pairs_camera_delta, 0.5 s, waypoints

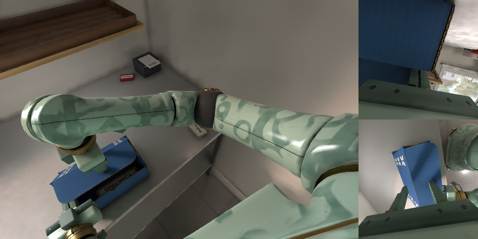R -217 101 455, -13 49 86, 60 73 -33, 54. L -321 210 496, -61 -55 57, -79 48 -38, 2. Base. Camera 622, 0 -63 -78

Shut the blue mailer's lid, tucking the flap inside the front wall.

R: position x=-14 y=+6 z=+36 rotation rx=+4.3 ry=-2.3 rz=+2.1 grip=-14 | L: position x=-1 y=+0 z=+1 rotation rx=-0.2 ry=+0.2 rz=-0.4 grip=-2 | base forward=+0 left=+0 turn_left=+0.0
